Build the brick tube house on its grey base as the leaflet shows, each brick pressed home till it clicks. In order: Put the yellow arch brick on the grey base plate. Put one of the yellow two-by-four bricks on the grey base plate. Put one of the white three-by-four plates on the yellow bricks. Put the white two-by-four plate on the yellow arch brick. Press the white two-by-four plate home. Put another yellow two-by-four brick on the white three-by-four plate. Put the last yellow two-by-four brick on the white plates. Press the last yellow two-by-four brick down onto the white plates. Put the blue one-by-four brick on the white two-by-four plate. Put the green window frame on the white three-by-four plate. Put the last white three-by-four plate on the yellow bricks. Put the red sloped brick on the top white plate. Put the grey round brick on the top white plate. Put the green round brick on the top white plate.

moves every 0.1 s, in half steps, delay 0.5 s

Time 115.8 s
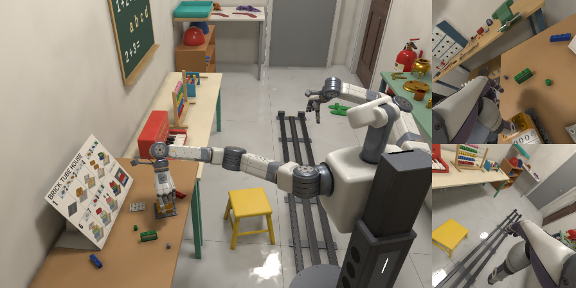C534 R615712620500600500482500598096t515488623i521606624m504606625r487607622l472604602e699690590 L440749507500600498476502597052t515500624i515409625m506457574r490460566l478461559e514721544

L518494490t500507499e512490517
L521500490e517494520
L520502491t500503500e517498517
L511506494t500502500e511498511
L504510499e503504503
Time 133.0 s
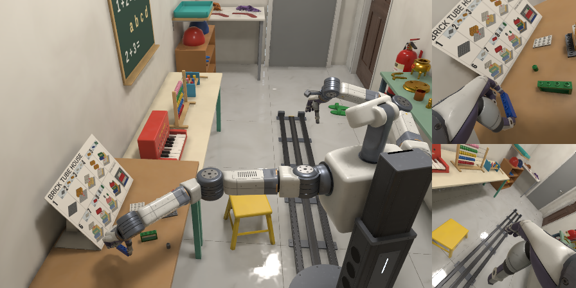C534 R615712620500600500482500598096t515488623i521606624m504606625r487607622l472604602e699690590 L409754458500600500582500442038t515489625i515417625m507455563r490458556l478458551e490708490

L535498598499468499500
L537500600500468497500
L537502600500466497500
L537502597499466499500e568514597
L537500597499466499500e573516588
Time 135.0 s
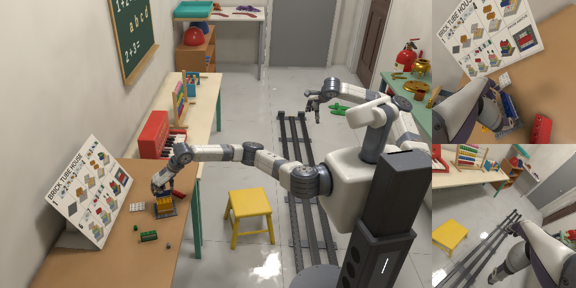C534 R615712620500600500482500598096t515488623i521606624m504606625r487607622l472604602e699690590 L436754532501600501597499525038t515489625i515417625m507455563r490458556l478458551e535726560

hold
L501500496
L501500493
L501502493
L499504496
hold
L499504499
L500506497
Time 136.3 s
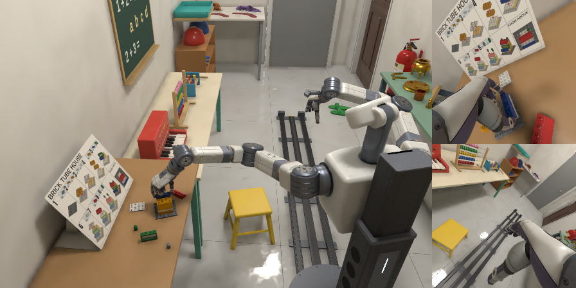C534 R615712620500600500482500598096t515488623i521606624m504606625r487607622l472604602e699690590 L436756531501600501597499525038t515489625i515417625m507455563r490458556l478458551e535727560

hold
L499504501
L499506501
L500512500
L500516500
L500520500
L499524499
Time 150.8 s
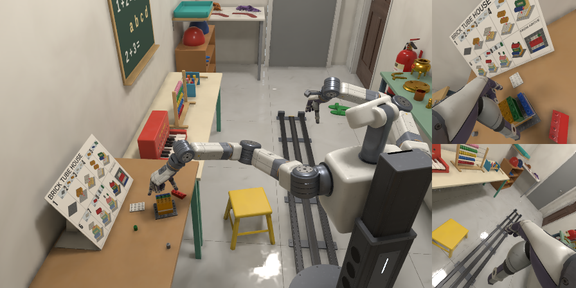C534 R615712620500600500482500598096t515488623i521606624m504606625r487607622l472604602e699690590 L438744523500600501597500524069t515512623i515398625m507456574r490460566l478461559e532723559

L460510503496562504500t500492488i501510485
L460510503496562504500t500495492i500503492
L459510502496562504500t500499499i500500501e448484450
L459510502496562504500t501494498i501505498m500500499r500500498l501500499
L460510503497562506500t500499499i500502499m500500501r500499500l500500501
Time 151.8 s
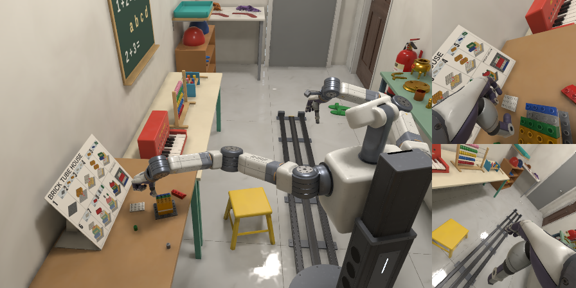C534 R615712620500600500482500598096t515488623i521606624m504606625r487607622l472604602e699690590 L419749524493600497575503434028t516483607i516424608m507456574r490460566l479461559e510719541

L482552502500530503500
L492542500500514503500
L499528501
L499516501
L499508501500500500500
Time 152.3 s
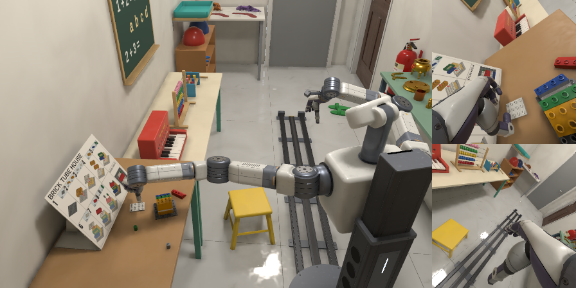C534 R615712620500600500482500598096t515488623i521606624m504606625r487607622l472604602e699690590 L409755525488599498530502404027t516482606i516424607m507456575r490460566l478461560e497716519

hold
hold
hold
hold
L500510497
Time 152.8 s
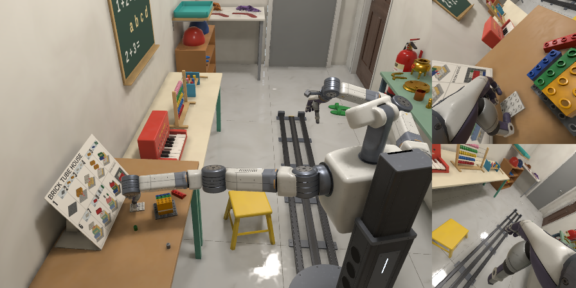C534 R615712620500600500482500598096t515488623i521606624m504606625r487607622l472604602e699690590 L407765525486599499516501401028t516482606i516424607m507456575r490460566l478461560e494717508

L499518496
L499522496
L499520499
L500512500
L500504500
hold
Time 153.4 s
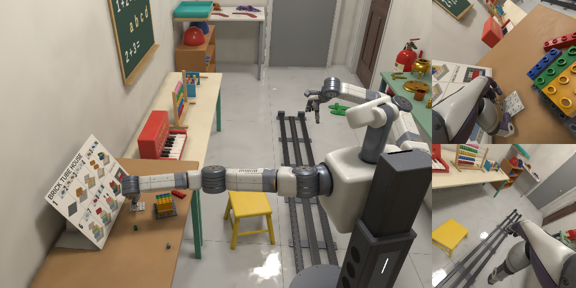C534 R615712620500600500482500598096t515488623i521606624m504606625r487607622l472604602e699690590 L406766525486599499515501401028t516482606i516424607m507456575r490460566l478461560e493718507

Lt501495500i501505500
hold
Li501505500
Lt500498500i500505500
Li500505500
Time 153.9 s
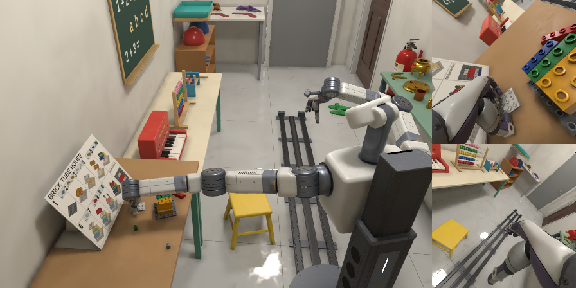C534 R615712620500600500482500598096t515488623i521606624m504606625r487607622l472604602e699690590 L406770525486599499515501401028t516482606i516424607m507456575r490460566l478461560e493719505

Lt500503500i499500500
Lt500500499i500502499m500500499r500500499l501500499
Lt500497499i501504498m500500497r500500497l501500497
Lt500495499i501506499
Lm500500497r500500497l501500497
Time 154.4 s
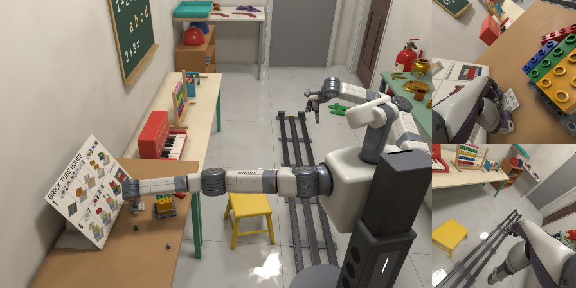C534 R615712620500600500482500598096t515488623i521606624m504606625r487607622l472604602e699690590 L406770525486599499516501401020t517478607i517430608m507456575r490460566l478461560e493719505

L500500500i501506498m500500497r500500497
L500494500m500500497r500500497l500500498
L500484500m500500497r500500497l500500498
L500474500
L500472500m500500497r500499497l500499498
L500482500
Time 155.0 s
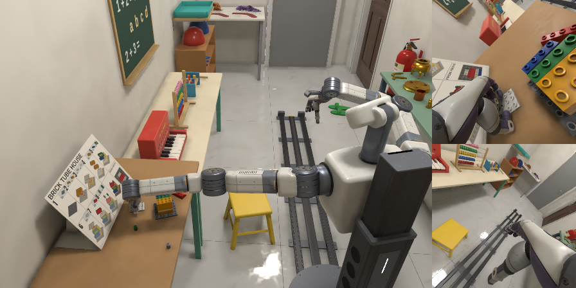C534 R615712620500600500482500598096t515488623i521606624m504606625r487607622l472604602e699690590 L406770525486599499516501401020t517478607i517431608m507456571r490460563l479460557e493719505

Lm500500497r500499498l500499498
L500500500
hold
L500496500m500499498r500499499l500499499
L503482500
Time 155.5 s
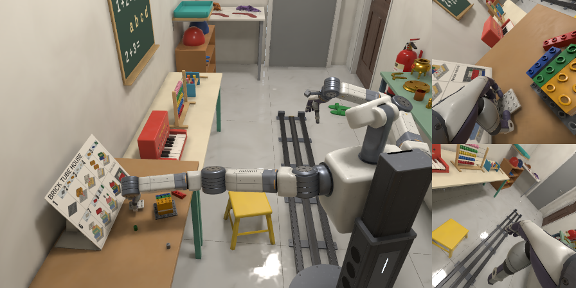C534 R615712620500600500482500598096t515488623i521606624m504606625r487607622l472604602e699690590 L406765525486599499515501401019t517478607i517431608m507456567r490460559l479460554e493717506

L506466500
L520448497500498500500r499499499e512486548
L537436494e521490568
L559442491500496500500e530500584
L576456488500496500500
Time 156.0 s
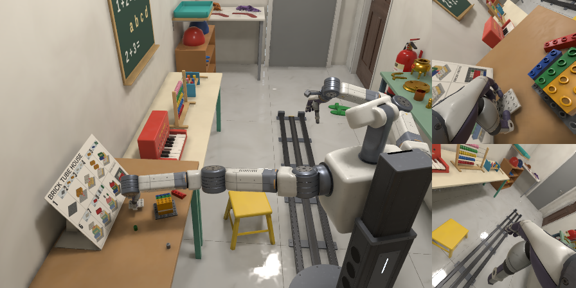C534 R615712620500600500482500598096t515488623i521606624m504606625r487607622l472604602e699690590 L406764525486599499515501401020t517478607i517431608m507456563r490459557l478458551e493717507

L588468487501496499500
L590476484499496499500
L589484483499494499500e541502564
L582492485e539482560
L556510491500498497500e530478543
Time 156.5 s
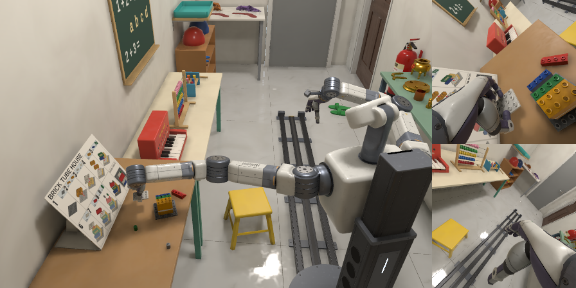C534 R615712620500600500482500598096t515488623i521606624m504606625r487607622l472604602e699690590 L415750523485599499518502402020t517478607i517431608m507455562r490458556l478458551e497715520

L530526495e514480522
L508526497e509486511
L501518499e501486504
L500508500
hold
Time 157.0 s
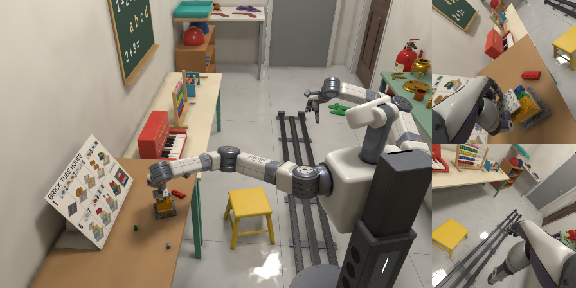C534 R615712620500600500482500598096t515488623i521606624m504606625r487607622l472604602e699690590 L437745519485599499522503402020t517478607i517431608m507455562r490458556l478458551e508717539

hold
hold
hold
L497500500499498501500
L494502500e503490503
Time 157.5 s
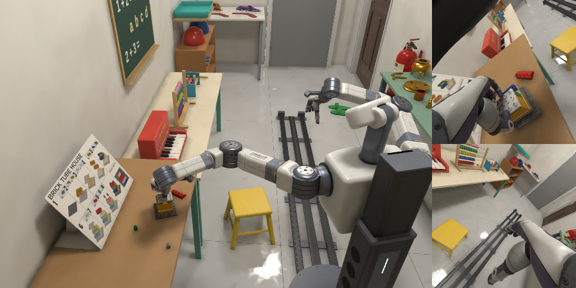C534 R615712620500600500482500598096t515488623i521606624m504606625r487607622l472604602e699690590 L440750519486599499522502402020t517478607i517431608m507455562r490458556l478458551e511713542

Re499502501 L496504501e501480504
L497506500e499476501
L499506501e501484501
L497502503e500486503
Le503494503
hold
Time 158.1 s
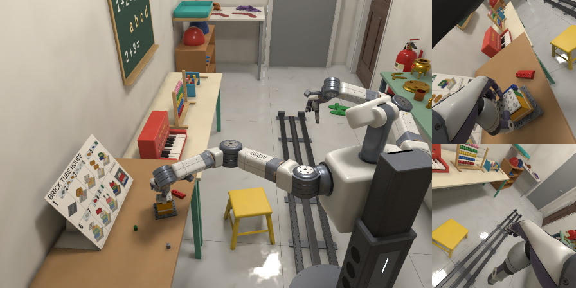C534 R615712620500600500482500598096t515488623i521606624m504606625r487607622l472604602e699689590 L439750519485599498523501403020t517478607i517431608m507455562r490458556l478458551e511712543

L499502499
hold
hold
hold
hold
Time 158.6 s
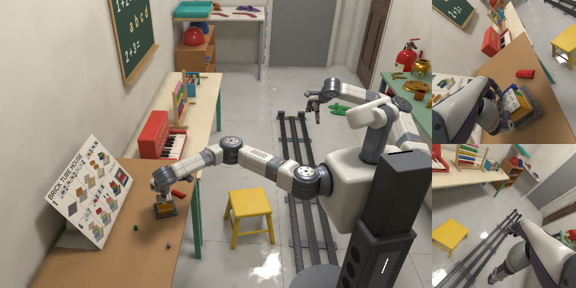C534 R615712620500600500482500598096t515488623i521606624m504606625r487607622l472604602e699691590 L438751519485599498523501403020t517478607i517431608m507455562r490458556l478458551e511708543

L500496500e500486503
L500494500e503476503
Le500478500
L500498497503500500500
L500504497
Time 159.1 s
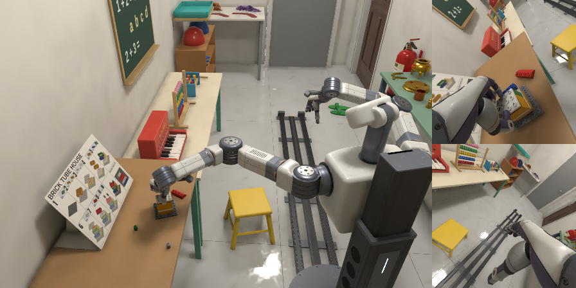C534 R615712620500600500482500598096t515488623i521606624m504606625r487607622l472604602e699690590 L438751519485599498523502403020t517478607i517431608m507455562r490458556l478458551e511708543

L501506499e497494497
hold
hold
hold
hold
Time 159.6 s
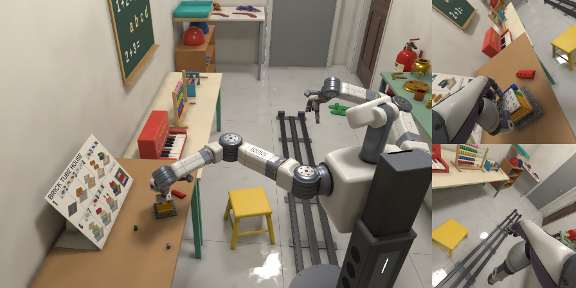C534 R615712620500600500482500598096t515488623i521606624m504606625r487607622l472604602e699690590 L438750519485599499523503403020t517478607i517431608m507455562r490458556l478458551e511704543

hold
L500498500
L500494500
hold
L499498501501500501500
L499504501
L500506500
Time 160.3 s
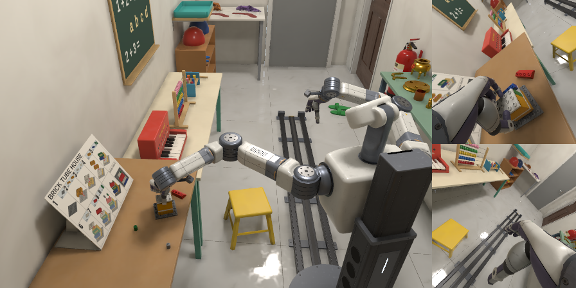C534 R615712620500600500482500598096t515488623i521606624m504606625r487607622l472604602e699690590 L439751519485599499523503403020t517478607i517431608m507455562r490458556l478458551e511704543

L500506500
hold
hold
hold
hold
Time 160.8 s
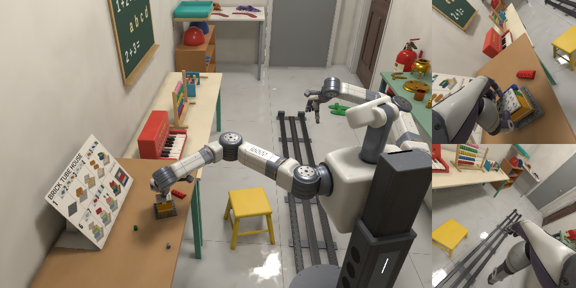C534 R615712620500600500482500598096t515488623i521606624m504606625r487607622l472604602e699690590 L438751519485599500523504403020t517478607i517431608m507455562r490458556l478458551e511703543

L500502500
L500506500
L500510500
L500516500
L500520500
L500524500
L499530501
L499534501
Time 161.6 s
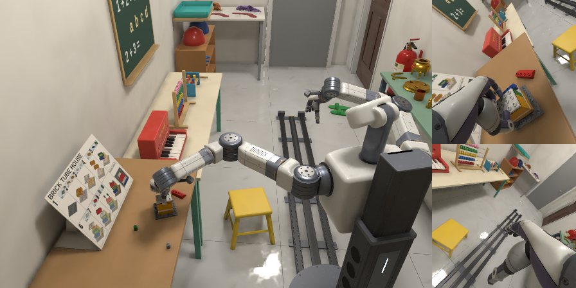C534 R615712620500600500482500598096t515488623i521606624m504606625r487607622l472604602e699690590 L438751519484599500523504403020t517478607i517431608m507455562r490458556l478458551e511704543

L499538501
L499542501
L499544501494502497500
L500542503490502496500
L500542503
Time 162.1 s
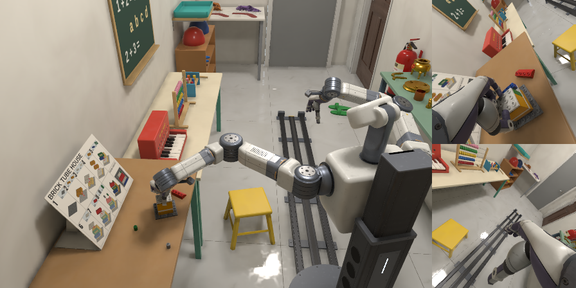C534 R616712620500600500482500598096t515488623i521606624m504606625r487607622l472604602e699690590 L439752518484599500523504403020t516477605i517429607m507455562r490458556l478458551e511705543

hold
hold
hold
hold
L500534503t501493500i501512500m500500502r500500501l501501501
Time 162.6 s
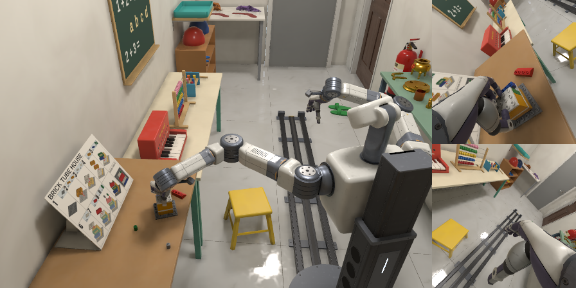C534 R616712620500600500482500598096t515488623i521606624m504606625r487607622l472604602e699690590 L439753518484599497524501403020t516476604i517428605m507455562r490458556l478458551e511706543

L500526503t502487498i503518497
L499518501t502484496i503521494m500500501
L499512501496502499500t501487497i502515496
L500506500t501495499i501505499
L500502500t500500499i500499499
L500500500
hold
L500498500
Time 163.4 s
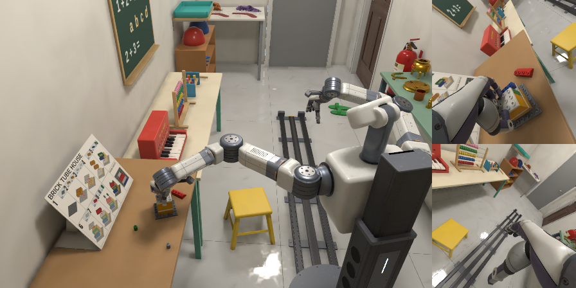C534 R615712620500600500482500598096t515488623i521606624m504606625r487607622l472604602e699690590 L439753518485599497523501403020t516477605i517429606m507455564r490458557l479459552e511706543

L500496500
L500490500
L500482500
L500476500
L500478500
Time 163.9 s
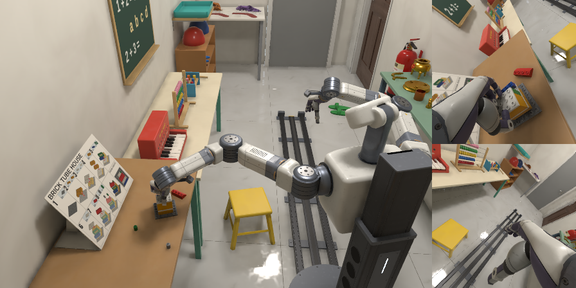C534 R615712620500600500482500598096t515488623i521606624m504606625r487607622l472604602e699690590 L439753519486599496523499403020t516477605i517429605m507455564r490458557l479459552e511706543

L500486500
hold
hold
Li500501500
Li500501500
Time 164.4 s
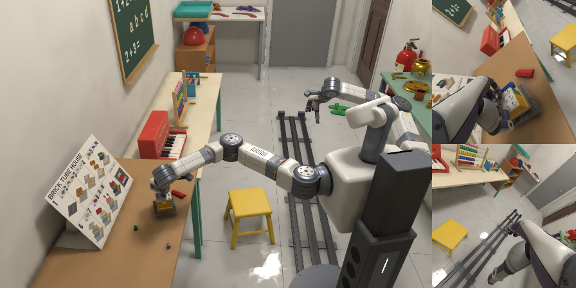C534 R615712620500600500482500598096t515488623i521606624m504606625r487607622l472604602e699690590 L439750519485599496523499403020t516477605i517428605m507455564r490458557l479459552e511705543

Lt500502503i500497506m500501503
Lt501510514i498487515m499502521r500501501
Lt502522519i503475518m498484549r500500502l500501502
Lt500529513i507472510m499449554r500501507l500501503
Lt499524504m501439535r500501505l500501503
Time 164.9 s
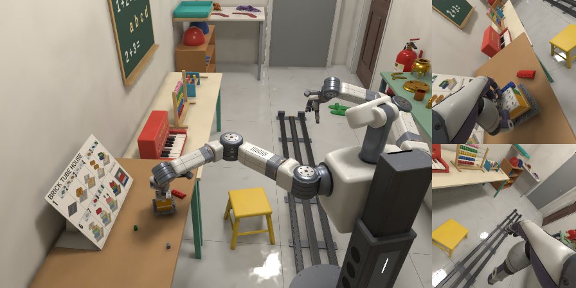C534 R615712620500600500482500598096t515488623i521606624m504606625r487607622l472604602e699690590 L438748519485599496523499403020t516477605i517429606m507455564r490458557l479459552e511704543

Lt498513499l501501505
Lt498505499i502498500m501481500r500500502
Li501499500r500500502
Lr500500502l500500502
Lt500499501i500502501m500501500r500500502l500500501
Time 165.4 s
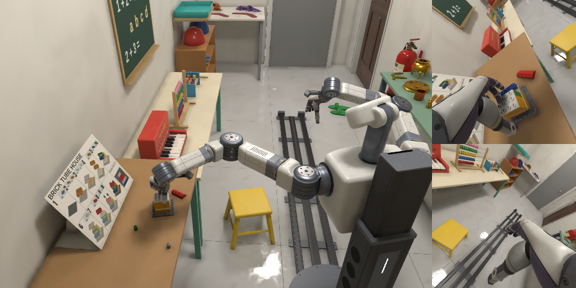C534 R615712620500600500482500598096t515488623i521606624m504606625r487607622l472604602e699690590 L439748518485599496523499403077t517504624i521398625m505424622r490459562l478460555e511704543

L501490501t500488501i500514501m500512500e500490500
L501476504500496500500e503480503
L510466521500482500500t500490501i500507500m500505500
L522466546499464501500t500491502m500502500r500500499l500500499
L532476567499450501500t500502499i500501500m500504500r500501500l501500500
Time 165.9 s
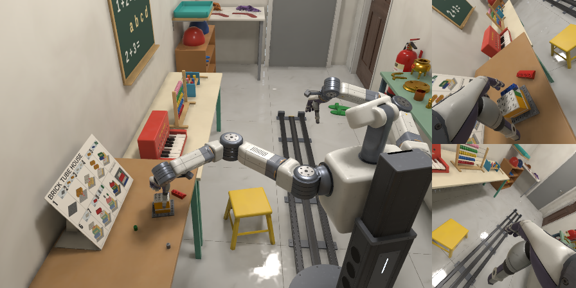C534 R615712620500600500482500598096t515488623i521606624m504606625r487607622l472604602e699690590 L439748519485599496523499403096t515512623i524395624m506394625r490459565l479461559e511704543

L537492577499442501500t500503500m500503500
L537514577499440501500t501489501i499510500m500510499r500500498l500500498
L536534574500442503500t500500499i500500499m500501500r500499500l499500500
L531554563500450503500t500505498i500498500l500500501e593544545
L522568544499464501500t500507498r500500501e570542529
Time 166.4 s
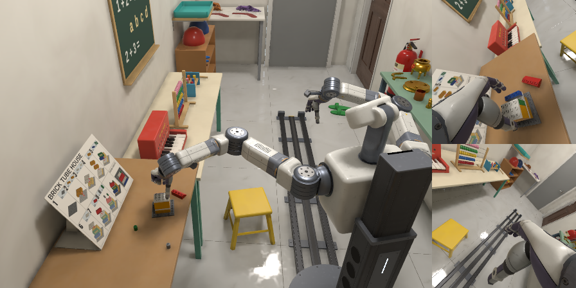C534 R615712620500600500482500598096t515488623i521606624m504606625r487607622l472604602e699690590 L441741525486599493540499408076t515497626i524407626m506405625r490460566l478461559e517700549

L512568525499480501500t500500499
L504552510500492500500t500492501i500505500m500505500r500500499l500500499
L500530503t501481501i499510500m500510499r500500497l500500497
L500518500t500500499i500498500m500499500r500500501l501500500
L500508500t500506499r500500501l500500501
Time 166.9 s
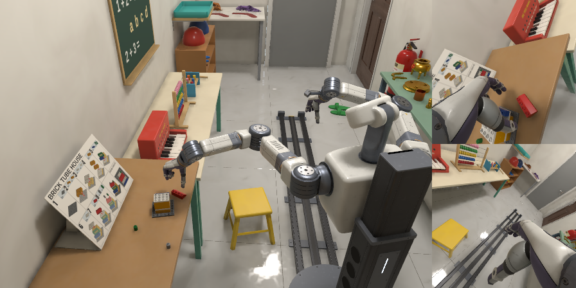C534 R615712620500600500482500598096t515488623i521606624m504606625r487607622l472604602e699690590 L450749543489599487578500438076t515500625i524409625m506409625r490459566l478461560e542708566

L500504500
hold
hold
hold
L499514499
